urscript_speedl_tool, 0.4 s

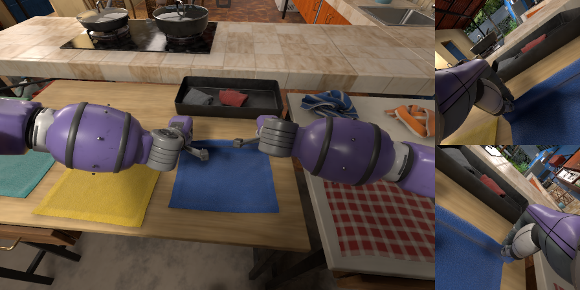R 138 445 407, 10 97 20, 12 -22 97, 0, tips 13 38 125, 17 53 126, 4 52 126, -12 47 122. L -91 444 415, 0 94 35, -3 35 -94, 1, tips 13 -37 125, 19 -54 126, 4 -53 126, -13 -48 122. Base. Head 0 49. Camera 1305, 0 75 66, 100 0 0

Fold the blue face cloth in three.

speedl(in_tool([-0.006, -0.054, -0.004, -0.09, -0.03, 0.03]), a=5) # right
rq_move(255) # right
set_thumb([0.000, 0.000, 0.000]) # right
set_index([0.000, 0.000, 0.000]) # right
set_middle([0.000, 0.000, 0.000]) # right
set_ring([0.000, 0.000, 0.000]) # right
speedl(in_tool([-0.001, 0.049, -0.009, 0.18, 0.00, 0.00]), a=5) # left
rq_move(255) # left
set_thumb([0.000, 0.000, 0.000]) # left
set_index([0.000, 0.000, 0.000]) # left
set_middle([0.000, 0.000, 0.000]) # left
set_ring([0.000, 0.000, 0.000]) # left
set_base([0.000, 0.000, 0.000])
set_head([0.00, 0.00])
